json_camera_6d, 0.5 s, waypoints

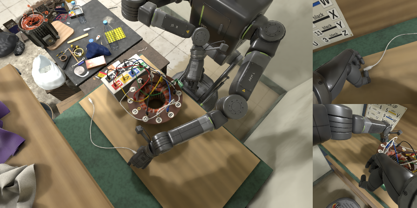R 205 -89 760, 32 49 81, -47 82 -31, 14, tips 18 27 107, 17 67 108, 6 43 74, -10 40 66, -22 39 60. L -100 245 772, -24 14 96, 63 -73 26, 13, tips 17 -27 106, 17 -66 108, 6 -44 74, -10 -40 66, -22 -39 59. Base. Camera 832, -2 -37 -93
{"right": {"position": [0.205, -0.089, 0.760], "rotation": [0.821, 0.278, -0.499, -0.470, 0.825, -0.314], "gripper": 0.014, "thumb": [0.018, 0.027, 0.107], "index": [0.017, 0.067, 0.108], "middle": [0.006, 0.043, 0.074], "ring": [-0.010, 0.040, 0.066], "little": [-0.022, 0.039, 0.060]}, "left": {"position": [-0.100, 0.245, 0.772], "rotation": [-0.737, -0.671, -0.085, 0.633, -0.728, 0.265], "gripper": 0.013, "thumb": [0.017, -0.027, 0.106], "index": [0.017, -0.066, 0.108], "middle": [0.006, -0.044, 0.074], "ring": [-0.010, -0.040, 0.066], "little": [-0.022, -0.039, 0.059]}, "base": [0.000, 0.000, 0.000]}

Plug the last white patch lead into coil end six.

{"right": {"position": [0.206, -0.089, 0.760], "rotation": [0.821, 0.277, -0.498, -0.470, 0.825, -0.315], "gripper": 0.014, "thumb": [0.018, 0.027, 0.107], "index": [0.017, 0.067, 0.108], "middle": [0.006, 0.043, 0.074], "ring": [-0.010, 0.040, 0.066], "little": [-0.021, 0.039, 0.060]}, "left": {"position": [-0.103, 0.248, 0.790], "rotation": [-0.740, -0.668, -0.086, 0.628, -0.731, 0.267], "gripper": 0.012, "thumb": [0.017, -0.028, 0.106], "index": [0.017, -0.065, 0.108], "middle": [0.006, -0.044, 0.074], "ring": [-0.010, -0.040, 0.066], "little": [-0.022, -0.038, 0.060]}, "base": [0.000, 0.000, 0.000]}
